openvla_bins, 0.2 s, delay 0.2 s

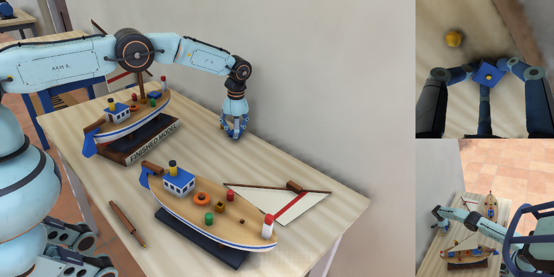R 99 -25 1090, 0 82 57, 90 25 -36, 36, tips 0 -19 146, 26 15 147, -25 15 147. Base. Camera 614, -1 -82 -57

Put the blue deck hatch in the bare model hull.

130 114 108 132 127 117 38 128 128 128 128 128 128 128 128 128 128 128 128
